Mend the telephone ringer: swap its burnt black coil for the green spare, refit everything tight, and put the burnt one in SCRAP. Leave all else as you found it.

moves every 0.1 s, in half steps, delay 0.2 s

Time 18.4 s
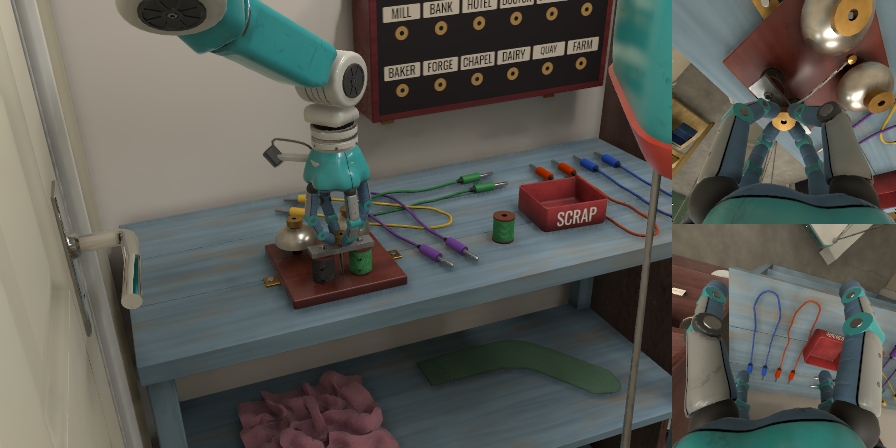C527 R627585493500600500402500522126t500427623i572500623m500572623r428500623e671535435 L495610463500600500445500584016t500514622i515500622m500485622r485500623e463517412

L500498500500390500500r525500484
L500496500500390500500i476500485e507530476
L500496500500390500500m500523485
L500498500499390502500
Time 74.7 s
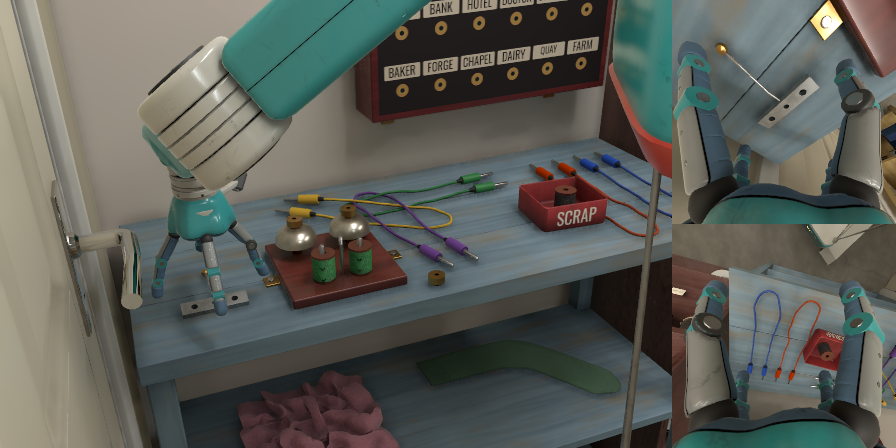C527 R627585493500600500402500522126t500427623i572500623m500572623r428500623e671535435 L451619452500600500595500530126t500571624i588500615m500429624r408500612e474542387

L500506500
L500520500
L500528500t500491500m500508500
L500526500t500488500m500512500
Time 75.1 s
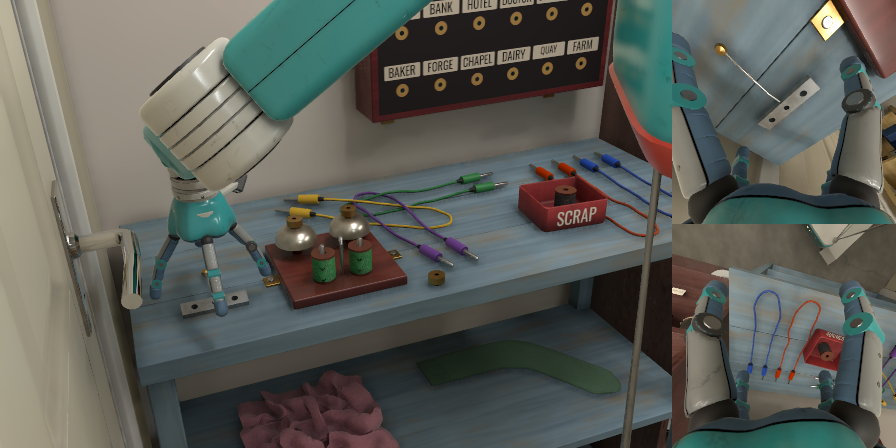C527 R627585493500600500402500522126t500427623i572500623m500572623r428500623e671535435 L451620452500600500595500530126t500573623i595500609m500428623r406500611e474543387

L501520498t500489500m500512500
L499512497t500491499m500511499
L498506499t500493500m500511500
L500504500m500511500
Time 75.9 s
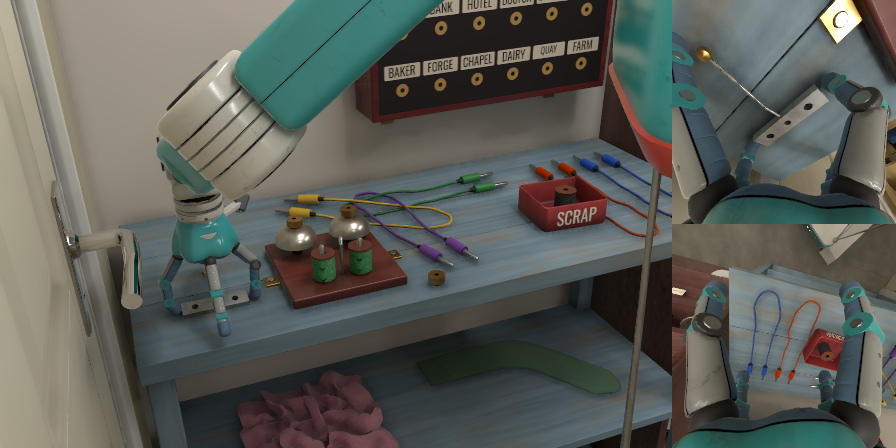C527 R627585493500600500402500522126t500427623i572500623m500572623r428500623e671535435 L451627452500600500595500530091t500554623i596500609m500450623r407500611e476546390

Lt500494500i498500502m500516499r498500499
Lt500485498i497500503m500530494r501500501
Lt500476497i495500504m500535491r504500503
L498488499t500475496i495500504r506500504
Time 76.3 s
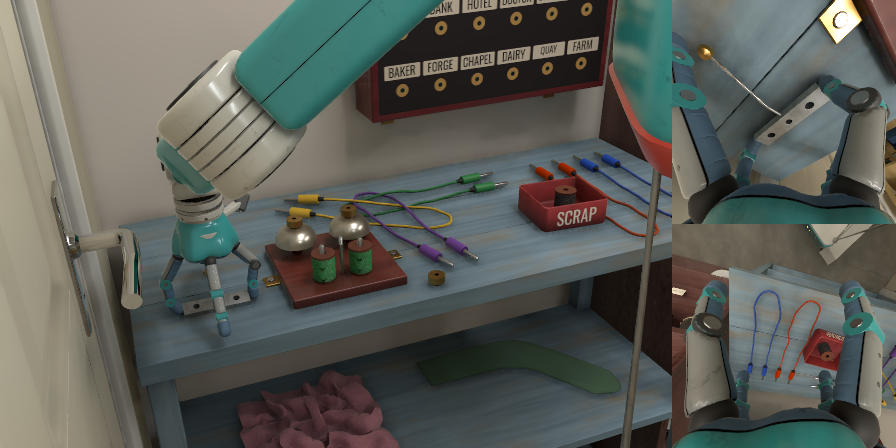C527 R627585493500600500402500522126t500427623i572500623m500572623r428500623e671535435 L451627452500600500595500530085t500552624i595500609m500454623r406500611e476546390

L500472500t500472495i495500504m500535490r505500504
L503450499t500475496i495500504m500532491r506500504
L507430500497500498500t500478497i494500504m500530492r506500504
L517420504t500480498i494500504m500528494
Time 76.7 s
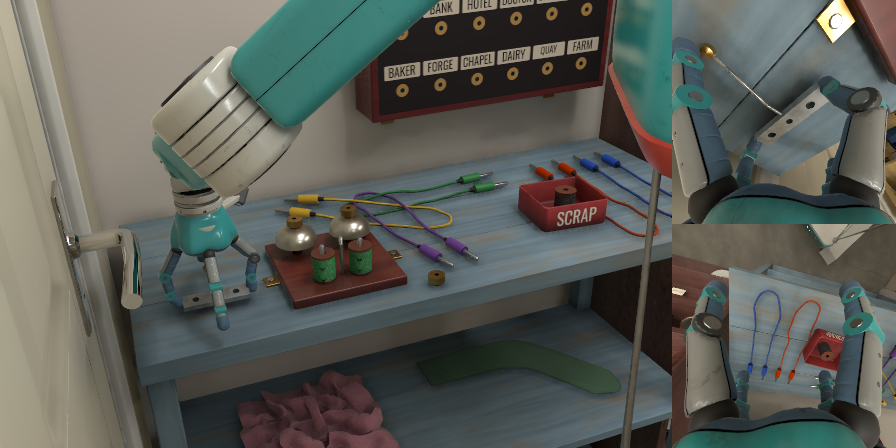C527 R627585493500600500402500522126t500427623i572500623m500572623r428500623e671535435 L452623452500600500595500531082t500551623i590500613m500455623r411500615e476545389

L536414510494500498500t500481498i494500504m500526495r505500503e478466492
L559424516494498498500t500482498i494500503m500525495r504500502e483476503
L577446522494498498500i494500503m500525495r504500502
L590468525494500498500m500526494
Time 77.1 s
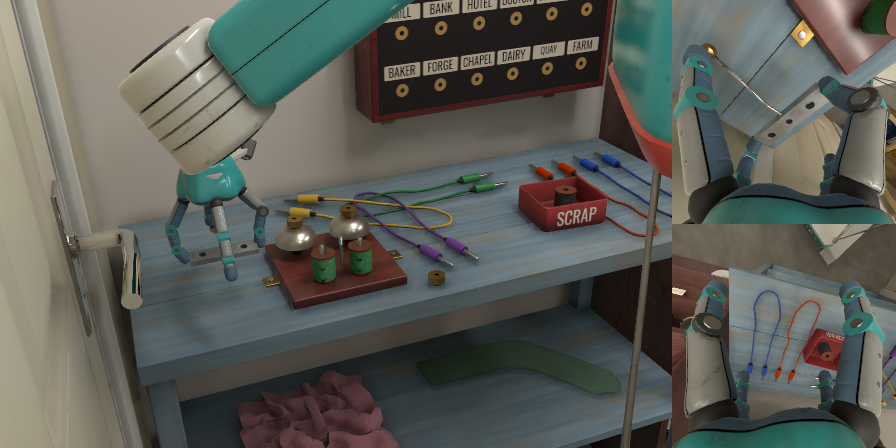C527 R627585493500600500402500522126t500427623i572500623m500572623r428500623e671535435 L458606454501600496595500531083t500551623i584500618m500454623r418500619e471538386

L596486530495500497500t500481498i495500502m500527494r503500502
L597496528495500497500
L596498527496500499500
L582506522496500499500r501500500
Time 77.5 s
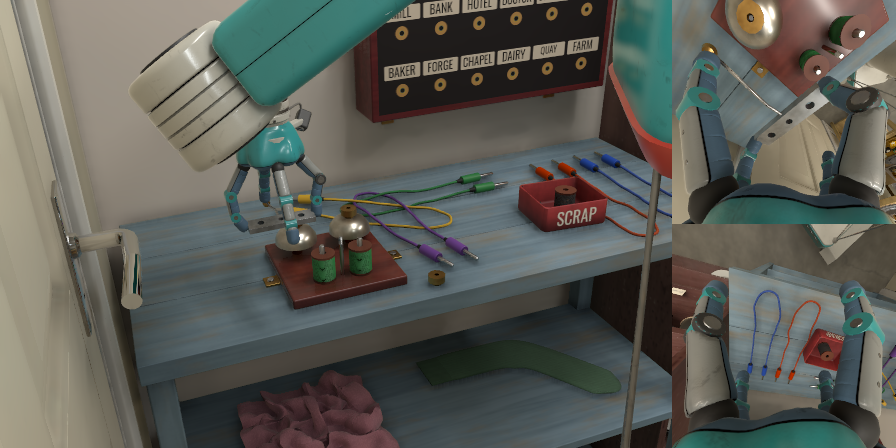C527 R627585493500600500402500522126t500427623i572500623m500572623r428500623e671535435 L478601460502600492595500531083t500551623i578500621m500455623r421500621e472540390

L559518516495500497500r499500499
L535524509t500479497m500528493
L512526503498500499500t500474496m500535490r501500500
L501520498t500473495m500536489
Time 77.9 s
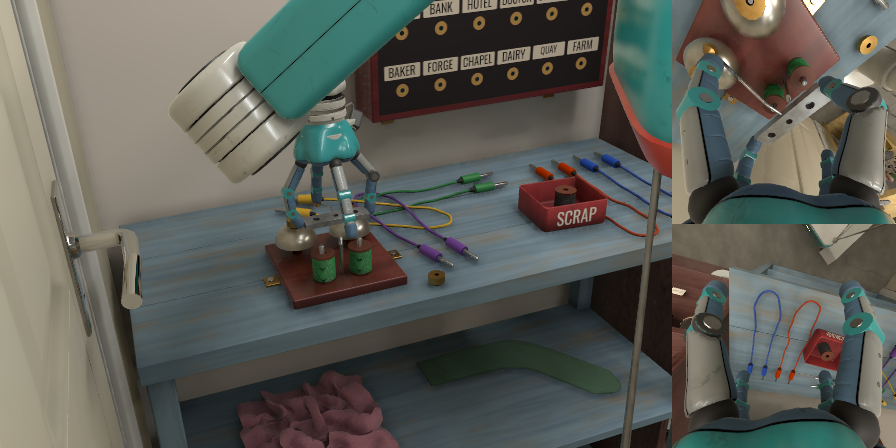C527 R627585493500600500402500522126t500427623i572500623m500572623r428500623e671535435 L494604464504599489595500531083t500551623i576500621m500455623r422500621e477546399

L499508497t500473495m500537489r503500501
hold
hold
hold
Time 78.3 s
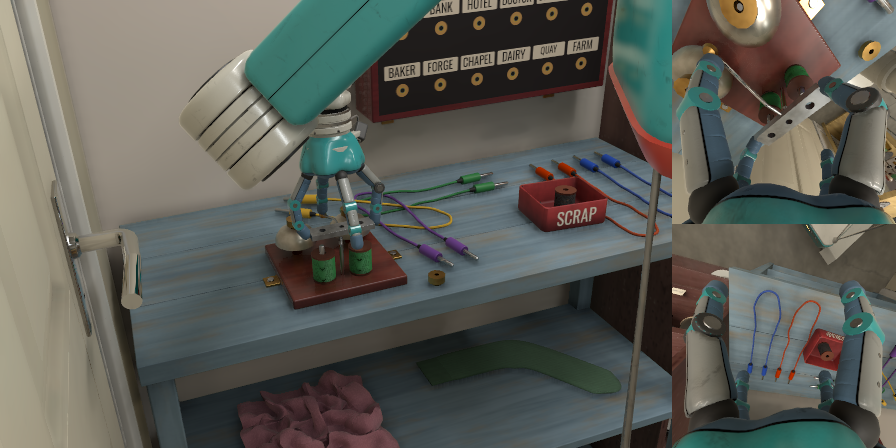C527 R627585493500600500402500522126t500427623i572500623m500572623r428500623e671535435 L494608464504599488595500531082t500551623i576500621m500455623r425500622e478548400

L498500499
L497504498
L498506496
L499508497
L498508499
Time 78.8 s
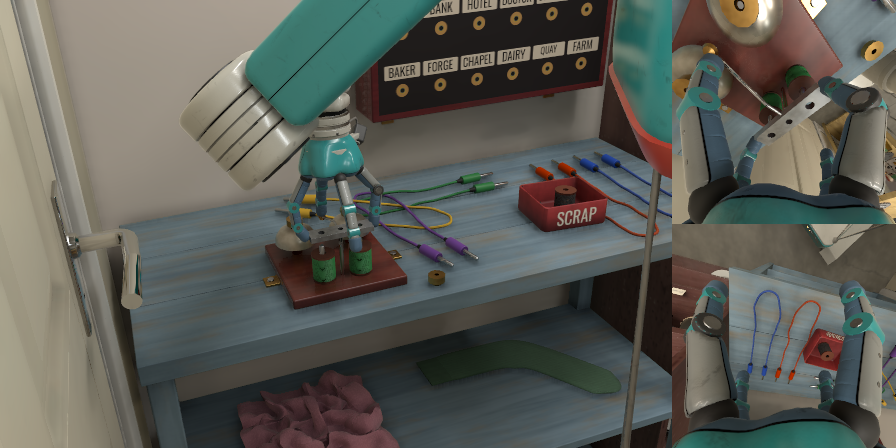C527 R627585493500600500402500522126t500427623i572500623m500572623r428500623e671535435 L494609464504599488595500531082t500551623i576500621m500455623r425500622e479548400

L500508500
L500508500
L500508500
L501508498
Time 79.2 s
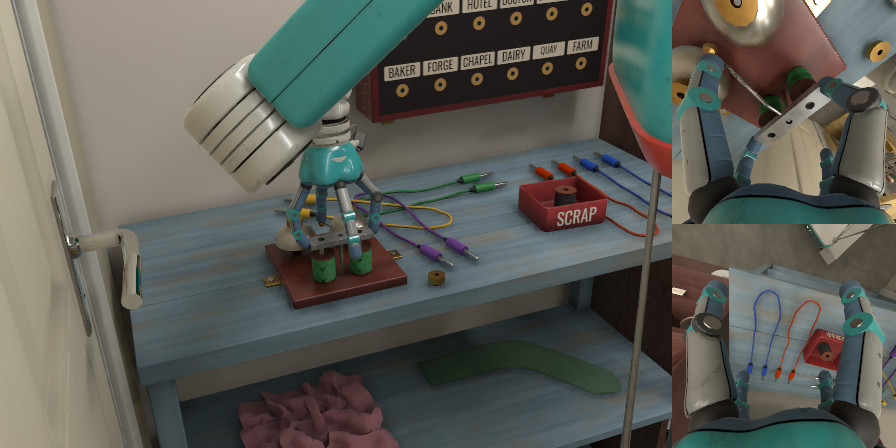C527 R627585493500600500402500522126t500427623i572500623m500572623r428500623e671535435 L494611464504599488595500531082t500551623i576500621m500455623r425500622e479549399

L501508498
L499508497
hold
hold
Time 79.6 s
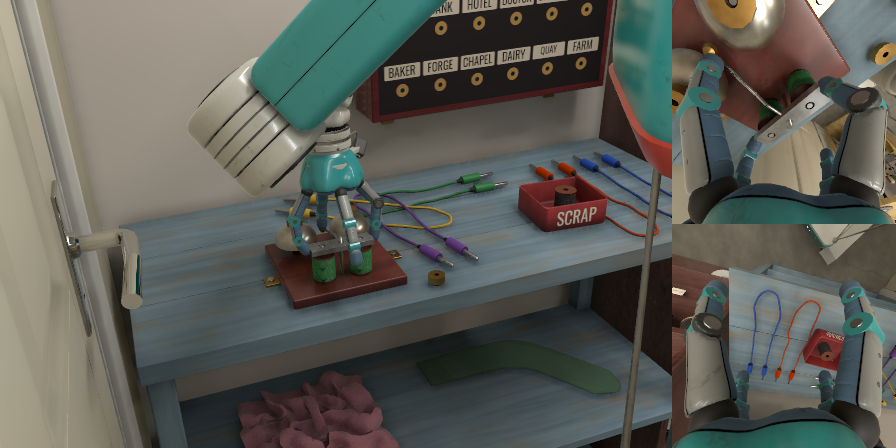C527 R627585493500600500402500522126t500427623i572500623m500572623r428500623e671535435 L494614464504599488595500531082t500551623i576500621m500455623r425500622e480550399

hold
L500498500t500486499m500520497
Lt500501500m500500501
Lt500502500m500499500
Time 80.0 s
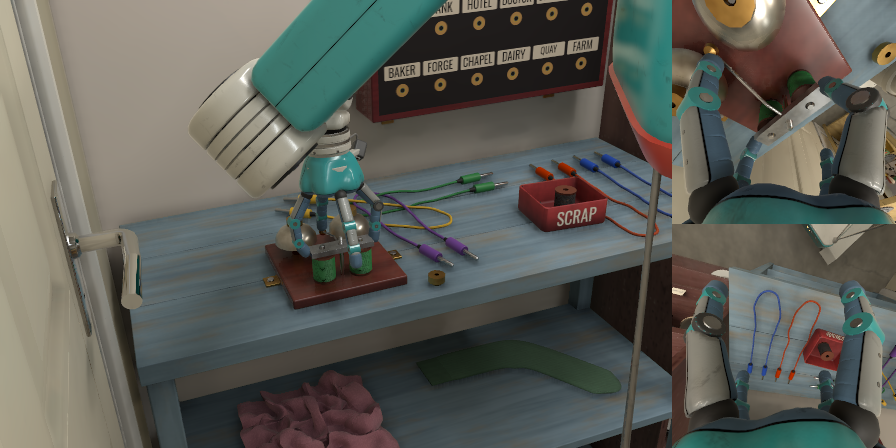C527 R627585493500600500402500522126t500427623i572500623m500572623r428500623e671535435 L494614464504599488595500531083t500551623i576500621m500455623r425500622e480550399

Lt500502500m500497500
Lt500503500m500497499
Lt500507501i506500497m500490500r494500497
Lt500508500i511500494m500490500r487500493
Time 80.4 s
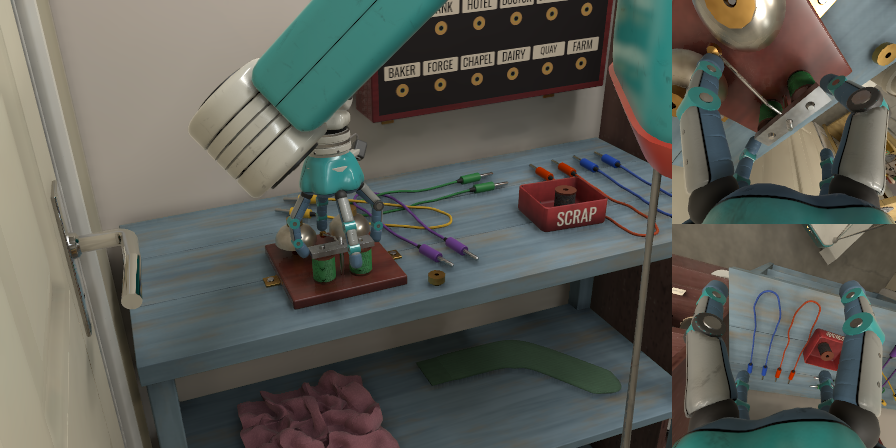C527 R627585493500600500402500522126t500427623i572500623m500572623r428500623e671535435 L494614464504599488595500531088t500554623i576500621m500452624r425500622e480550400

Lt500504500i515500491r486500492
L499488497t500499499r487500491
L499472497i508500495r490500493
L498462499506498502500i506500496r493500495
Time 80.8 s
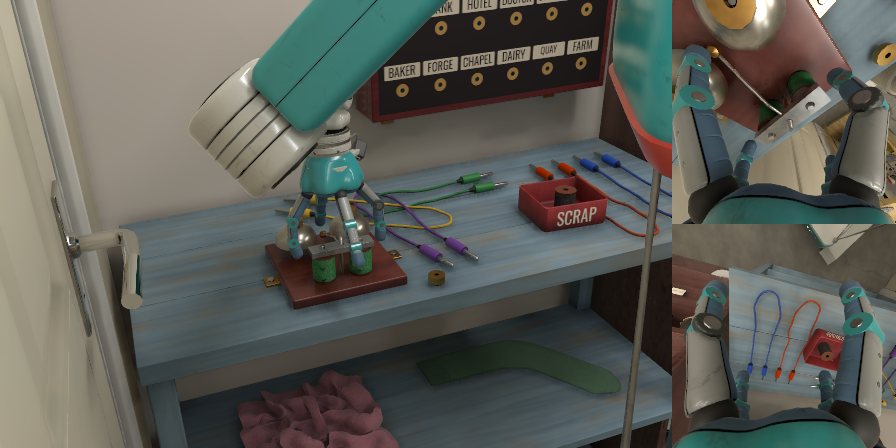C527 R627585493500600500402500522126t500427623i572500623m500572623r428500623e671535435 L494614464504599488595500531104t500560624i587500615m500443624r413500616e480550400

L499460497520500506500i505500496r495500496
L502470497522500508500i504500497
L499484497
Lr498500498
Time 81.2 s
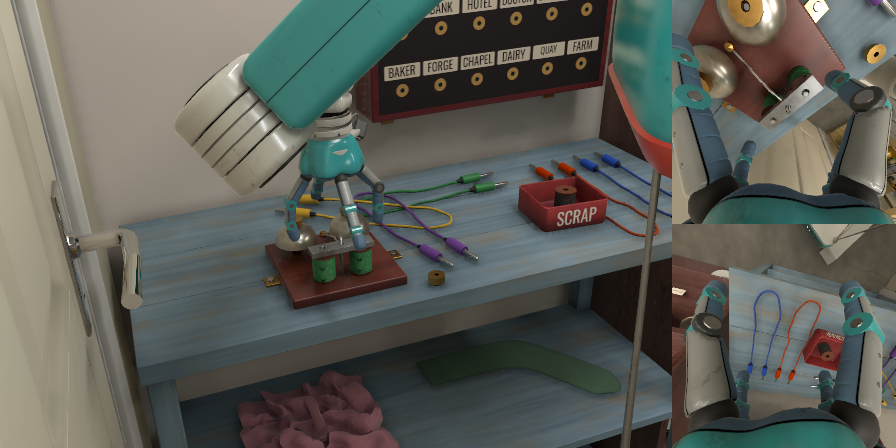C527 R627585493500600500402500522126t500427623i572500623m500572623r428500623e671535435 L494606464501600497595500532103t500558623i594500610m500442624r405500610e478548396

L500498500r498500498
hold
Lt500501500i499500501m500499500r499500499
Lt500505501i493500505m500496500r504500503
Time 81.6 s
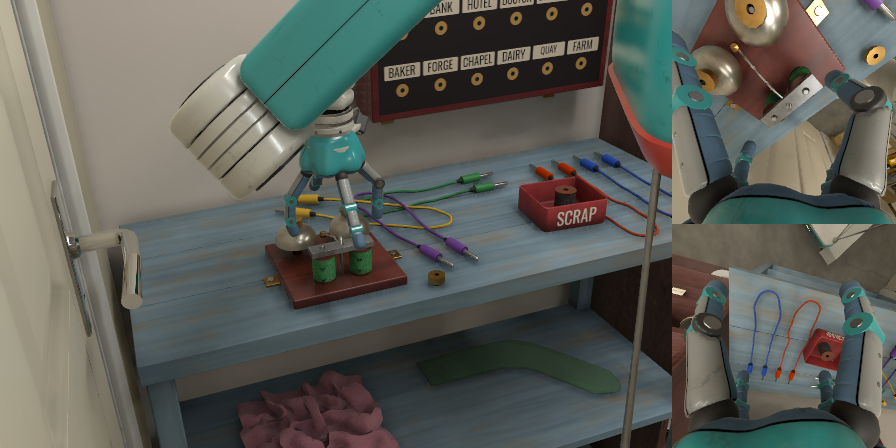C527 R627585493500600500402500522126t500427623i572500623m500572623r428500623e671535435 L494606464500600500595500532103t500558623i596500608m500442624r406500611e478548394

L500498500t500510501i485500510m500490500r512500508
Lt500511501i480500513m500487500r517500510
Lt500510500i483500510m500489500r515500508
Lt500506499i488500506r509500503
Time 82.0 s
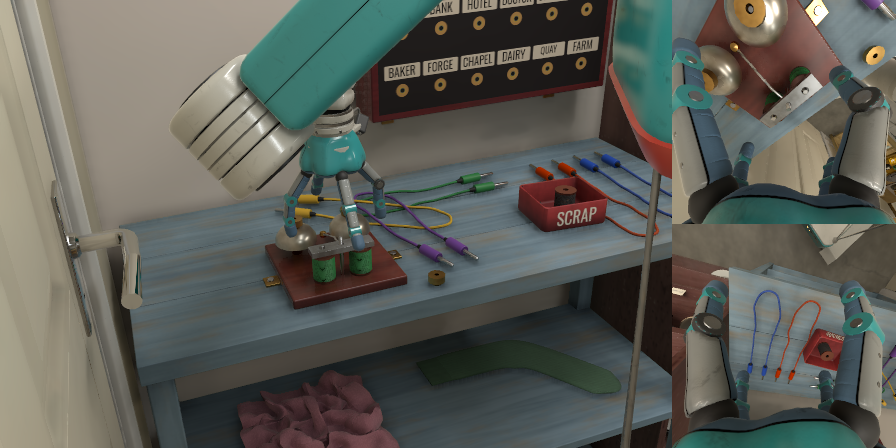C527 R627585493500600500402500522126t500427623i572500623m500572623r428500623e671535435 L494606464500600500595500532116t500565624i587500615m500436624r415500618e478548394

Lm500498500
hold
hold
L514496497t500491500i492500500m500509500r507500499
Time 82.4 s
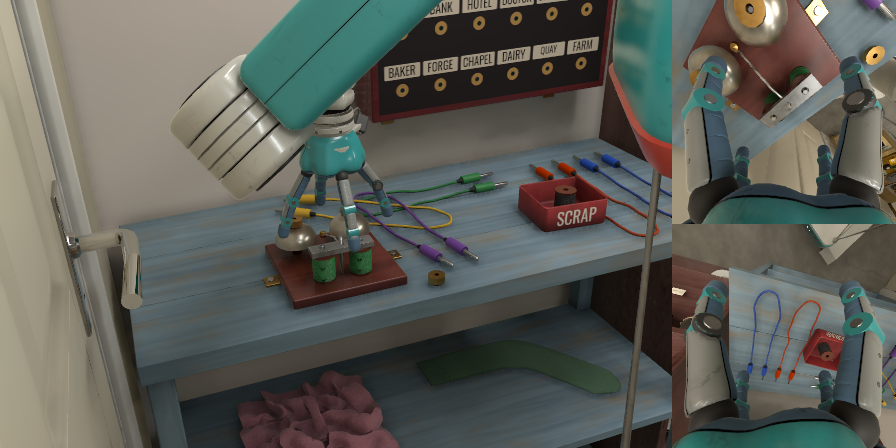C527 R627585493500600500402500522126t500427623i572500623m500572623r428500623e671535435 L494606464500600500595500532126t500573623i573500623m500427623r429500624e478548394

L527494496t500488500i488500500m500512500r512500500
L538494497t500488500i488500500r512500500
L547496496t500491500i489500500m500509499r511500500e508508506
L556498492t500493500i489500500m500510499r511500500
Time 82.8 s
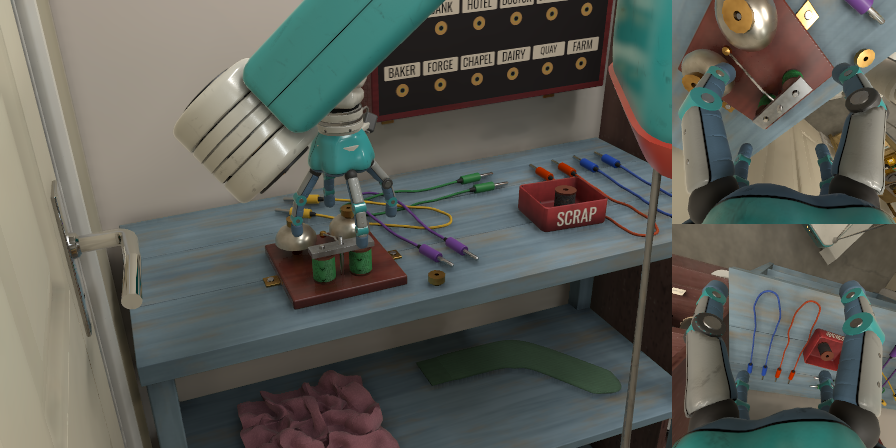C527 R627585493500600500402500522126t500427623i572500623m500572623r428500623e671535435 L498605464500600500595500532113t500563623i564500623m500437624r437500623e479549394

L563498493t500495500i489500500m500510500r511500500
L568500493t500495500i489500500m500511500r511500500
L568502493t500494500i489500500m500512500r511500500
L565510494t500493500i488500500m500511500r512500500
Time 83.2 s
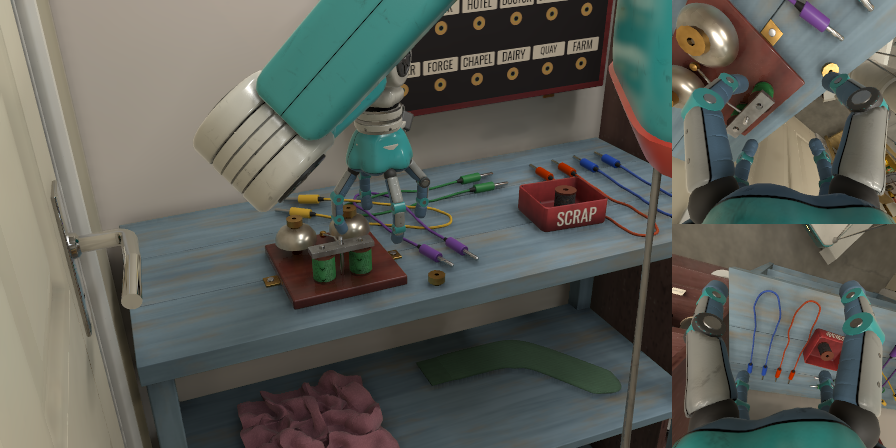C527 R627585493500600500402500522126t500427623i572500623m500572623r428500623e671535435 L511605463500600500595500532094t500555623i551500623m500447623r449500623e482552396

L559520495500502500500t500492500i488500500m500512500r512500500
L545530495t500492500i488500500m500512500r512500500
L528536495t500492500i488500500m500512500r512500500
L514536497t500489500i488500500m500512500r512500500
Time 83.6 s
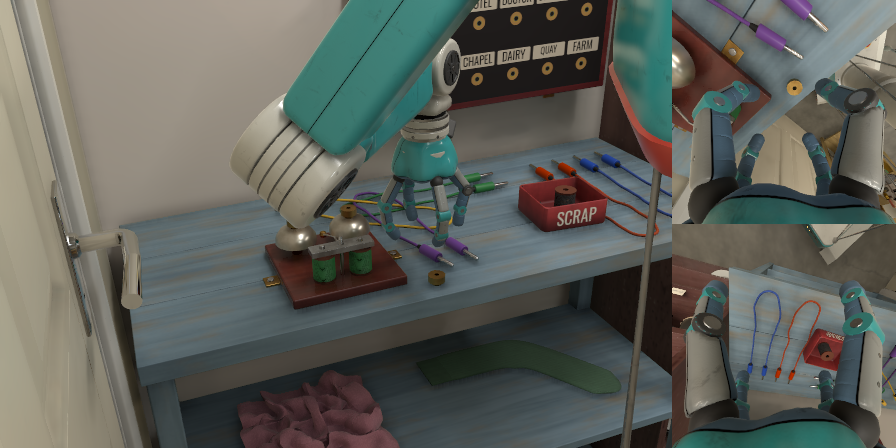C527 R627585493500600500402500522126t500427623i572500623m500572623r428500623e671535435 L525609462500600500595500531073t500547624i538500623m500460623r462500623e488558398

L504532498t500488500i494500500m500506500r506500500
L500526500t500487500i495500500m500506500r505500500
L500518500t500493499i498500499m500502499r502500499
L498508499t500494498i488500496m500512496r511500496
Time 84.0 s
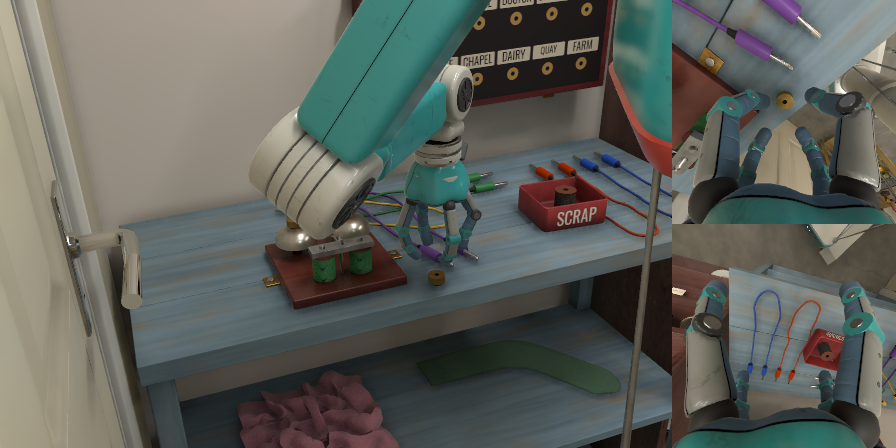C527 R627585493500600500402500522126t500427623i572500623m500572623r428500623e671535435 L527617461500600499595500531050t500534624i527500624m500471623r473500624e492560398

L499502497t500496500i498500500m500502500r501500500
Lt500493498i491500497m500509497r509500497
Lt500486495i483500492m500517492r517500492
Lt500499500i499500500m500501500r501500500
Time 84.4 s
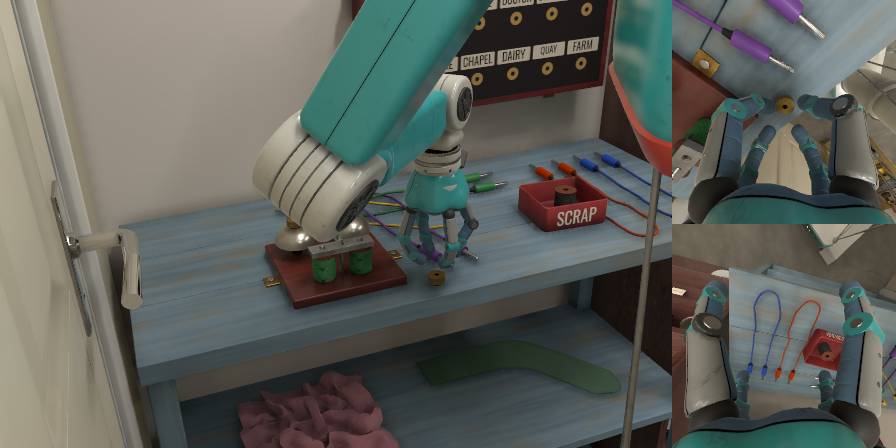C527 R627585493500600500402500522126t500427623i572500623m500572623r428500623e671535435 L527619461500600500595500531035t500527623i521500622m500478622r479500622e493561398

L500504500t500503502i508500503m500493503r492500503
L501512498
L501516498e499500502
L499516497
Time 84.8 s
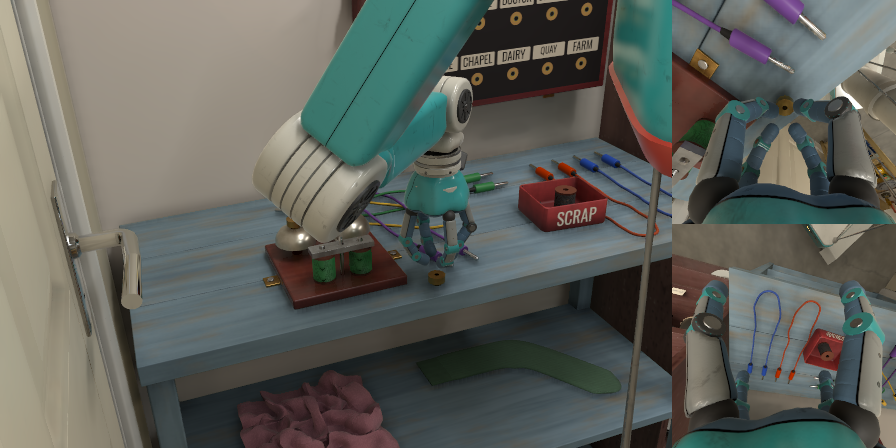C527 R627585493500600500402500522126t500427623i572500623m500572623r428500623e671535435 L527620461500600500595500531029t500523622i519500621m500480621r481500621e493561398

L498514499
L501512498
L501510498
L501510498t500496500i496500500m500504500r504500500
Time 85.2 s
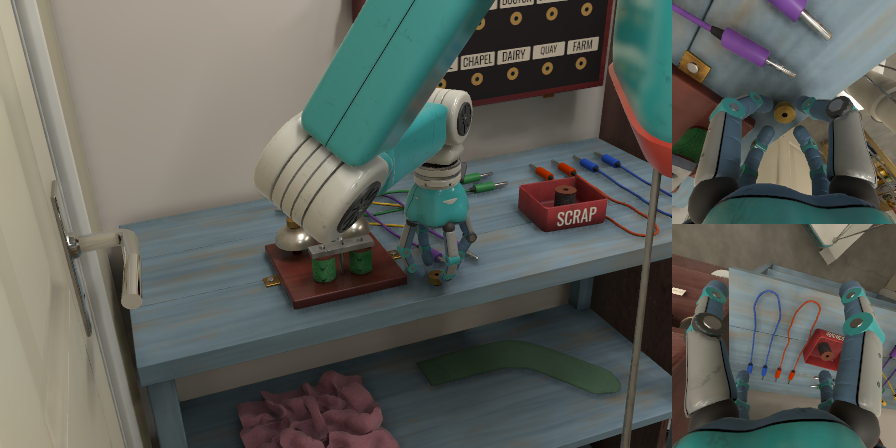C527 R627585493500600500402500522126t500427623i572500623m500572623r428500623e671535435 L527624461500600500595500531035t500525623i524500623m500476623r476500623e493561398

L501508498t500495500i495500500r505500500
L500506500t500495500m500505500
Lt500495500i495500500m500505500r505500500
Lt500495500i495500500m500505500r505500500
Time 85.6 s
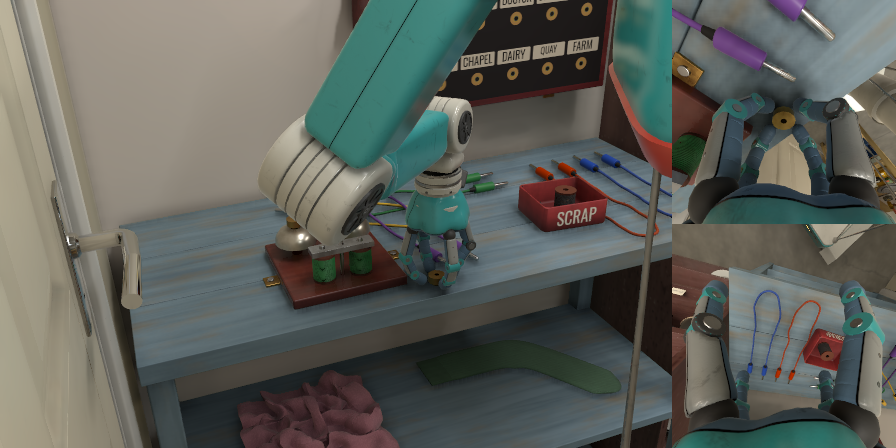C527 R627585493500600500402500522126t500427623i572500623m500572623r428500623e671535435 L527627461500600500595500531029t500521623i521500623m500478623r479500623e494562397

Lt500495500i495500500m500505500r505500500
Lt500495500i495500500m500505500r505500500
Lt500499499i498500499m500502499r502500499
Lt500493496i489500494m500511494r511500494
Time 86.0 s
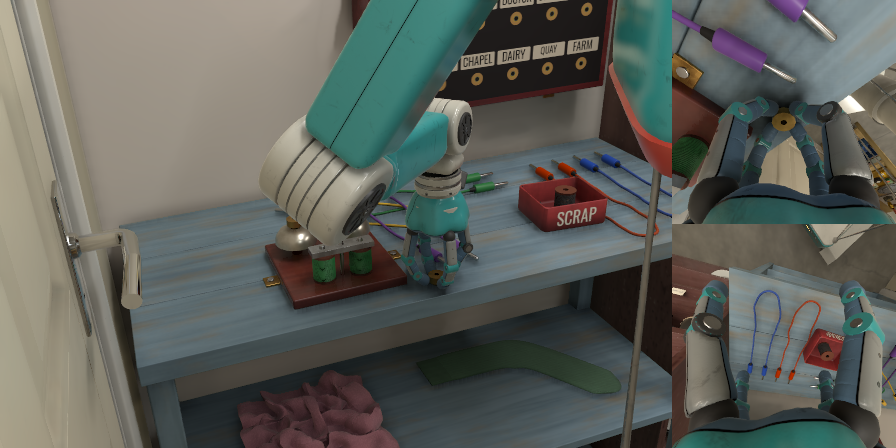C527 R627585493500600500402500522126t500427623i572500623m500572623r428500623e671535435 L527627461500600500595500531020t500516624i517500624m500482624r483500624e494562398

L499496497500498500500t500487492i481500488m500520488r520500488
L499474497500488500500t500483490i476500485m500524485r524500485
L498448499500476500500m500523486
L493422500500470500500i478500487m500522487
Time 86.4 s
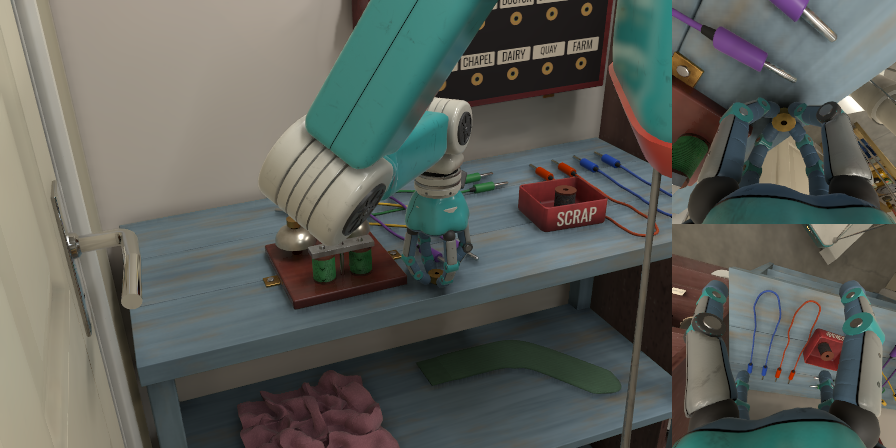C527 R627585493500600500402500522126t500427623i572500623m500572623r428500623e671535435 L527626461500600500594500533017t500515622i515500622m500484622r484500623e494562397

L483408500500470500500
L457412502500472500500e477484499
L432428504500472500500e467478495
L412458505500470500500e470478487
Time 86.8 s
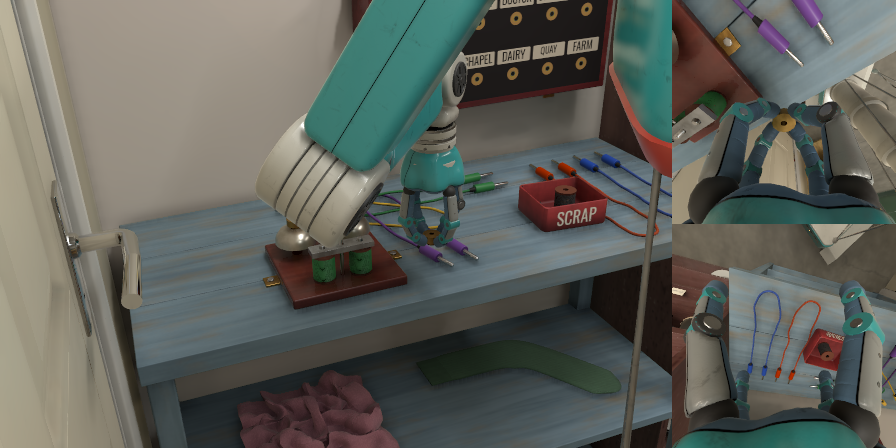C527 R627585493500600500402500522126t500427623i572500623m500572623r428500623e671535435 L525609461500600500585500553017t500515622i515500622m500484622r485500622e494562396

L405484505499470502500e475480483
L413496506499472502500
L432498504500472500500
L450500502502470501500
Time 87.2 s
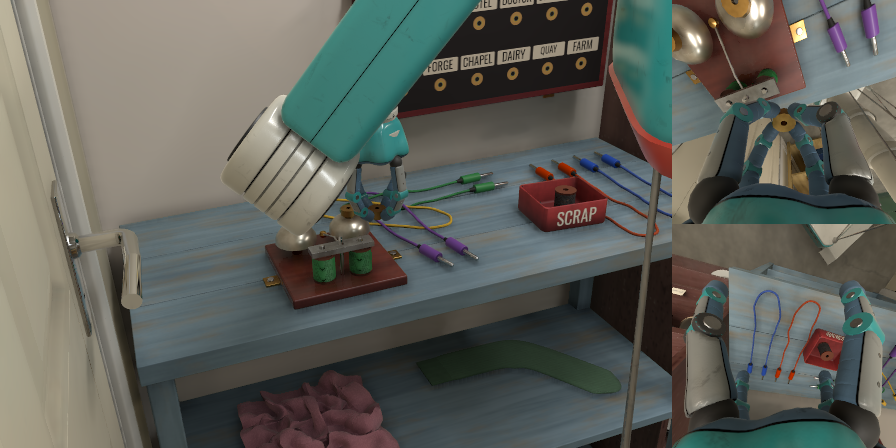C527 R627585493500600500402500522126t500427623i572500623m500572623r428500623e671535435 L505601463500600500571500570017t500515622i515500622m500484622r485500622e487557393

L466502501500472500500
L483500500500484500500
hold
L500498500
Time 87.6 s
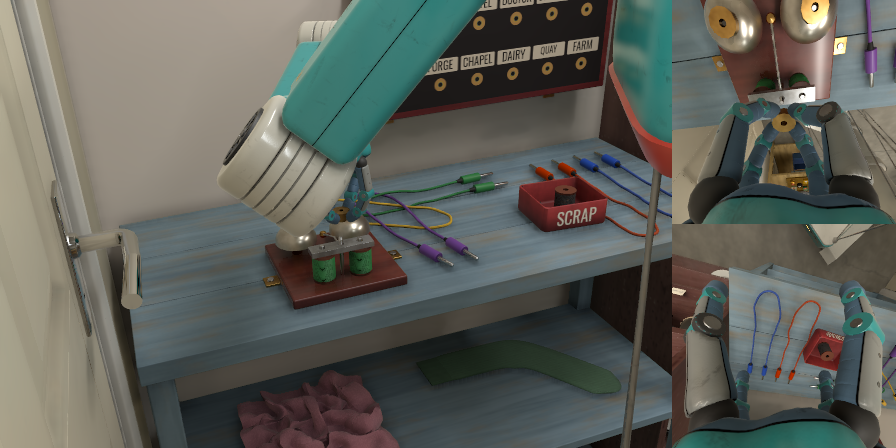C527 R627585493500600500402500522126t500427623i572500623m500572623r428500623e671535435 L495602463500600500555500584017t500515622i515500622m500484622r485500622e487556392

hold
hold
L501502498500494500500
L501506498500488500500
L498508499500488500500
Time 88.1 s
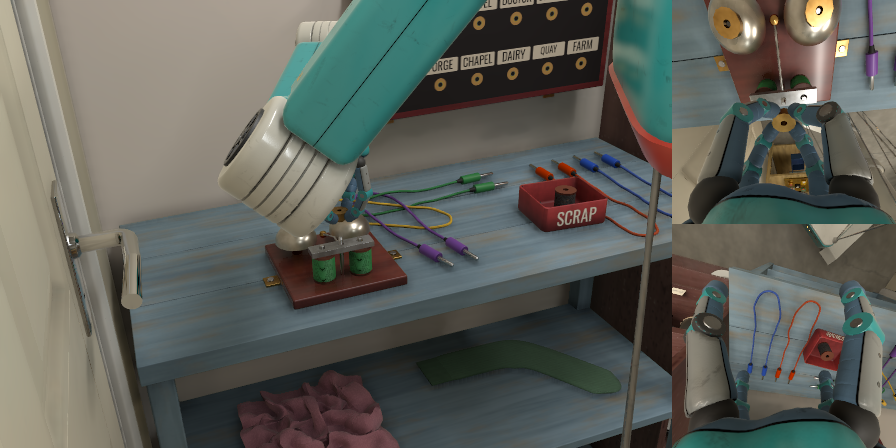C527 R627585493500600500402500522126t500427623i572500623m500572623r428500623e671535435 L495602463500600500554500584017t500515622i515500622m500484622r485500622e487556392

L500510500500490500500
L500510500500490500500
L501508498500490500500
L498508499500486500500
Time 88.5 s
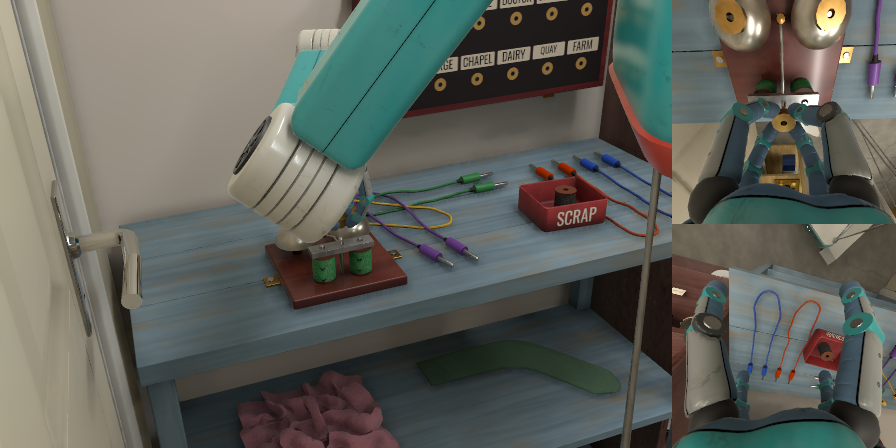C527 R627585493500600500402500522126t500427623i572500623m500572623r428500623e671535435 L495605463500600500546500589017t500515622i515500622m500484622r485500622e489558391

L498508499500484500500
L500508500500488500500
L500508500
L501506498
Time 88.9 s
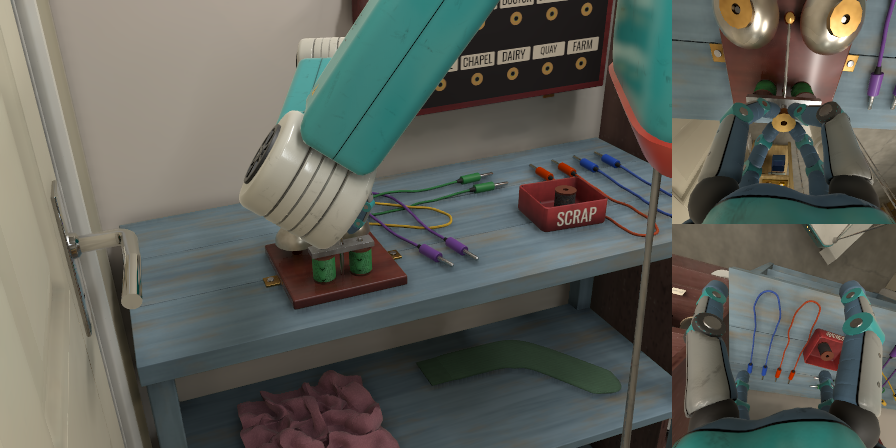C527 R627585493500600500402500522126t500427623i572500623m500572623r428500623e671535435 L495607463500600500537500593017t500515622i515500622m500484622r485500622e491560391

L499506497
L499508497
L501508498
L500504500
